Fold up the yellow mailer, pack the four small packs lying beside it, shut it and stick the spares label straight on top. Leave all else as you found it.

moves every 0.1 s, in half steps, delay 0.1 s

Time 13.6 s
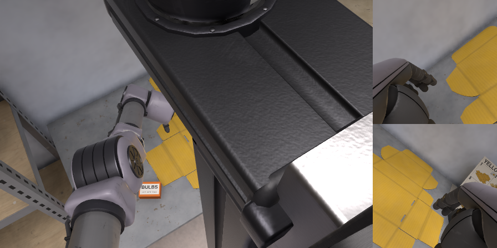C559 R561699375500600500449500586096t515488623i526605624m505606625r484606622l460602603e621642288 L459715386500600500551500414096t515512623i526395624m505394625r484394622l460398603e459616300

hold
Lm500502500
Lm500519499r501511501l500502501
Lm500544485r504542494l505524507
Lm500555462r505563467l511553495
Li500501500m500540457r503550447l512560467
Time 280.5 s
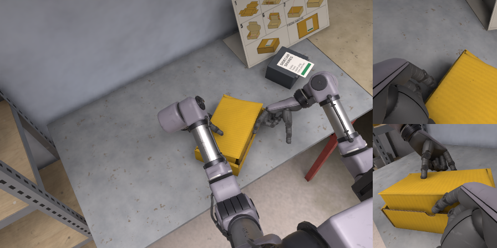C559 R549734377474569432411511545068t515488623i525599626m505543575r489540566l473538559e608709324 L503738389573567490534451420064t515507624i525401626m505456574r489460566l473462559e514701303

R524472483504506503500i500503500 L511512495513504508500
R512458485509510507500i500505499 L509514495509504505500
R495454493511512510500 L509516495
R471470504509512509500 Li500501500
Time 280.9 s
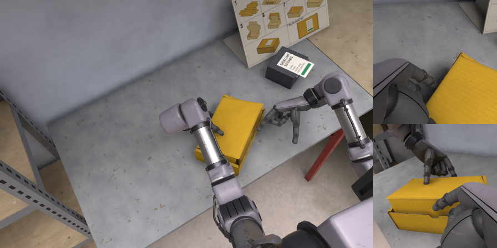C559 R551726374467572438414504551071t515488623i526604625m505543575r489540566l473538559e613711318 L503738390571570492533457416064t515508624i525402626m505456574r489460566l473462559e516702301

R458488512505510507500i500501500 Li500499500
R470500510
Lt494481502
Li500499499
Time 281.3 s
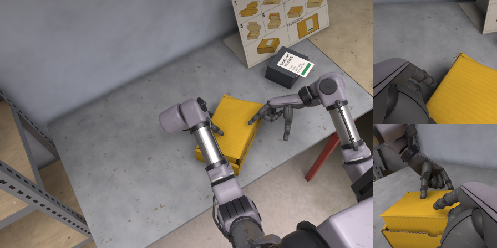C559 R545725377462572442416500554071t515488623i526605625m505543575r489540566l473538559e607710317 L503738390571570492533457416065t515508624i525401626m505456574r489460566l473462559e516702301

hold
hold
Li500499500
R506500497
R507502495 Lt494480502
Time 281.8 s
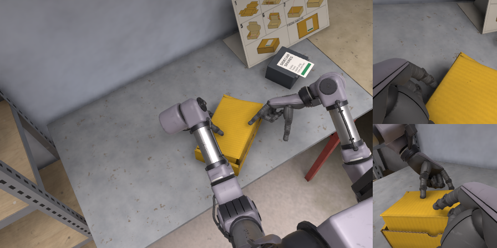C559 R545725376462572442416500554071t515488623i526605625m505543575r489540566l473538559e607710317 L503738390571570491532457416065t515508624i525400625m505456574r489460566l473462559e516702302

hold
hold
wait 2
Lt493479503
hold
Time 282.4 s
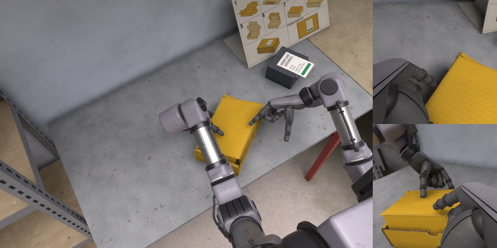C559 R546725376462572442416500554071t515488623i526605625m505543575r489540566l473538559e608711317 L503738390571570491532457416065t515508624i525399626m505456574r489460566l473462559e516702302

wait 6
Lt493480502
hold
hold
hold
hold
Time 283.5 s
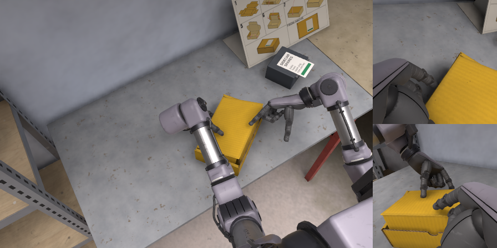C559 R546725376462572442416500554071t515488623i526605625m505543575r489540566l473538559e608711317 L503738390571570491532457416065t515508624i525399626m505456574r489460566l473462559e516702302

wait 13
Lt493481502
hold
hold
hold
R502518502500498500500 Lt493482502
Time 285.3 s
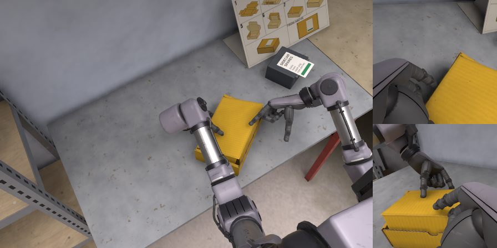C559 R546725376462572442416500554071t515488623i526605625m505543575r489540566l473538559e608711317 L503738390571570491532457416065t515508624i525399626m505456574r489460566l473462559e516702302

R501534504500496500500
R502542502500496500500
R502540500 Lt493482502
R506546497 Lt493483502
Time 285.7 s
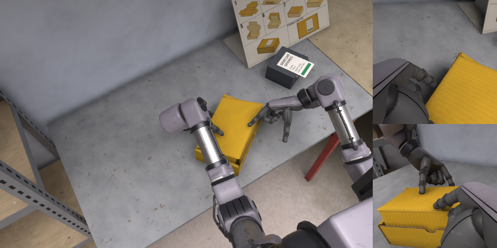C559 R545730377462572441415498552073t515488623i526607624m505543575r489540566l473538559e609710318 L503738390571570492532457416066t514509624i525399626m505456574r489460566l473462559e516701301

R509550493
R511554491i499492503
R512556489i499487505 Lt494484502
R514548488i498481508
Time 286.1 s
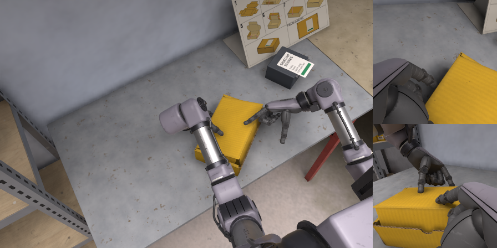C559 R544733378459571443415492551079t515488623i527620618m505543575r489540566l473538559e611711318 L503738390571570492533457416065t514508624i525399626m505456574r489460566l473462559e516702301

R514542488i497474510 Lt494485502
Ri498480507 Lt500497501
Ri499488503 Lt502503500
Lt503504500
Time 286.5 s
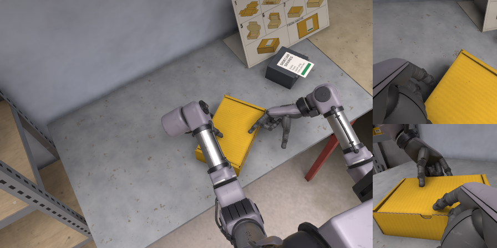C559 R546739377462572442415497552070t515488623i526602625m505543575r489540566l473538559e611711317 L504739389571570492533458415055t509498626i525399625m505456574r489460566l473462559e517702300

Ri499493502 Lt503505499
Ri499494501 Lt503506499
Ri499495501 Lt503505499
Lt502504499
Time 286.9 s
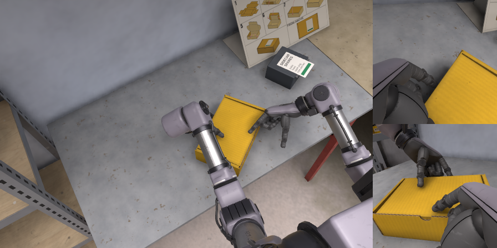C559 R546738377462572441415498552069t515488623i525601626m505543575r489540566l473538559e610711317 L504740389570571493533459415061t513504625i525399625m505456574r489460566l473462559e517702300

Ri500496501
Ri500497501
hold
Ri500498500
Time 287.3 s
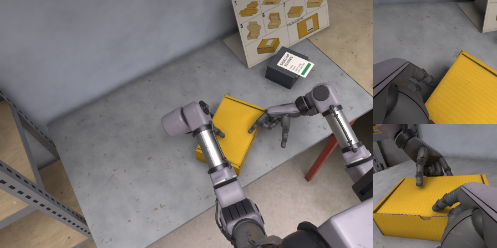C559 R546738377462572441415498552070t515488623i526601626m505543575r489540566l473538559e610711317 L504740389570571493533459415065t515507624i525399625m505456574r489460566l473462559e517702300

hold
Ri500498500
Ri500499500
hold
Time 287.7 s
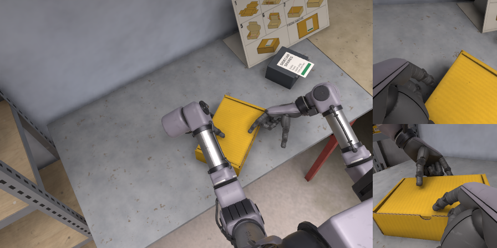C559 R546738377463572441415498552070t515488623i526603624m505543575r489540566l473538559e610711317 L504740389570571493533459415065t515508624i525399625m505456574r489460566l473462559e517702300

Ri500498500
R502506498i500496501
Ri499495501
Ri499493502
Ri499492502
Ri499490503
Ri499489503
hold
Ri499489502
Ri499490502
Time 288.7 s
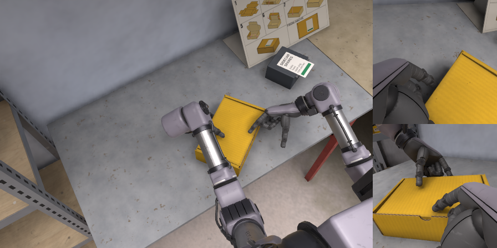C559 R545738377462572442415498552069t515488623i525600626m505543575r489540566l473538559e610711317 L504740389570571493533459415065t515508624i525399625m505456574r489460566l473462559e517702300

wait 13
R513480496t500507502 L498470500
R527454498501500496500t500510502i499493501 L496442499502500500500
R558450516514498504500t500512501i500497499 L498436498511506506500
R590468536526494514500t500512500i500497498 L501452490520514513500
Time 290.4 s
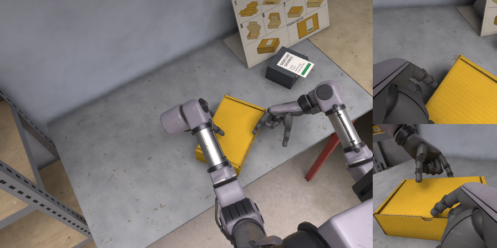C559 R548734377463572442415499553060t515493624i525592627m505543575r489540566l473538559e612711317 L503734389570571494533460415065t515508624i525399625m505456574r489460566l473462559e517702301

R613480544534492517500t500510500i500494499 L511468479532524520500
R619482546536492519500t499510500i499492500 L514478474541530524500
R613482546536492519500t500511500i499491500 L512484471545532524500
R611482547536494521500t500510500i499490500 L510486471545530526500
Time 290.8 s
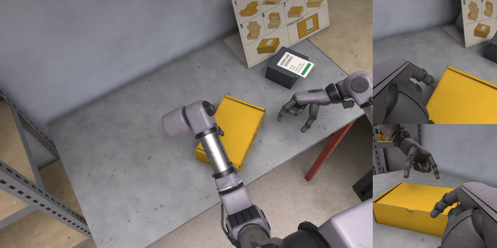C559 R571728387457580459414477545040t515509625i524585626m505543575r489540566l473538559e649706325 L504726385558582502521487403065t515508624i525399625m505456574r489460566l473462559e522706293

R615484546536494521500t500509500i499490500 L512486471545530526500
R617484546536494519500t500501500i500496500m500500499 L514486472545532526500
R617484548536494519500t501516497i499483496m500500497r500500498l500500498 L512486471547532527500
R614484550536494519500t500498500i500497500m500500499r500500501l500500501 L510486471547532527500
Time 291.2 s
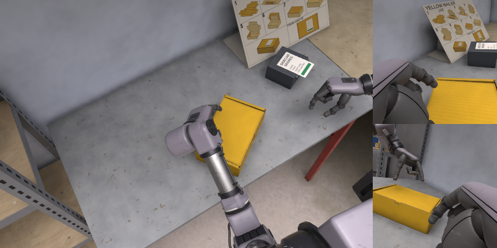C559 R591725395448582475416458534027t515517625i523575626m505543574r489540566l473538559e671693329 L506723381545588516502517401065t515508624i525399625m505456574r489460566l473462559e525709284

R615486548536492521500t500499500m500500501r500500501l500500501 L510488469545532526500
R613486546536492521500t500501500i500501500r500500501l500500501 L510488469545532526500
R611486547536492519500t500501500i500502500 L510488471545530526500
R601486544534494517500 L508488473541528524500
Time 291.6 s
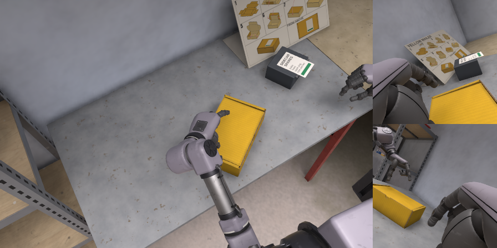C559 R615722406438578493422440516022t515520624i523570626m505543574r489540566l473537560e685677335 L508720375534587536474546415065t515508624i525399626m505456574r489460566l473462559e524712272

R563492527523496511500 L504492482526518514500
R523498509509498505500 L501498494511508506500
hold
hold
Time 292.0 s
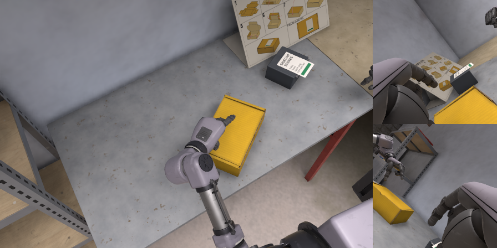C559 R629720413432573504427431504021t515521624i523572626m505543574r489540566l473537560e685674339 L509719372529582549457557430065t515508624i525399626m505456574r489460566l473462559e520713264

hold
hold
R498500500
R496500501
hold
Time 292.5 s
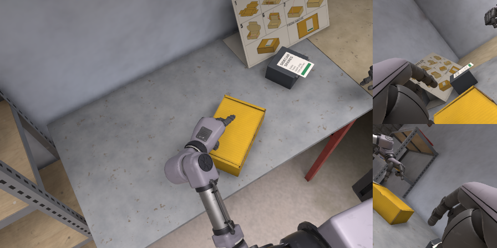C559 R628720413432573503427432504021t515521624i523572626m505543574r489540566l473537560e685674339 L509719372529582549457557430065t515508624i525399626m505456574r489460566l473462559e520713264

hold
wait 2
B504495508
B511485524
B520474543
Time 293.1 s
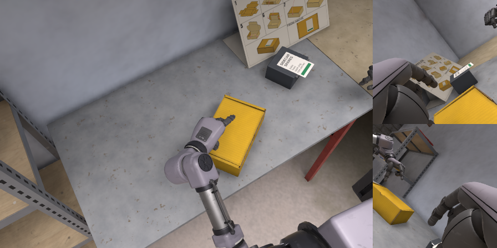C559 R626720414432573502427432503021t515521624i523572626m505543574r489540566l473537560e684674345 L508719372529582549459557429065t515508624i525399626m505456574r489460566l473462559e521713265

B527466557
B531461566
B531462565
B528466558
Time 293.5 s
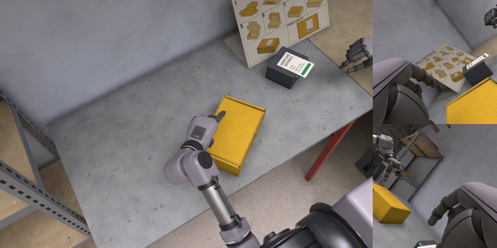C559 R610720438432573491428432490021t515521624i523572626m505543574r489540566l473537560e678674380 L501719376520582554471557424065t515508624i525399626m505456574r489460566l473462559e532713273

B522473546
B513484528
hold
hold
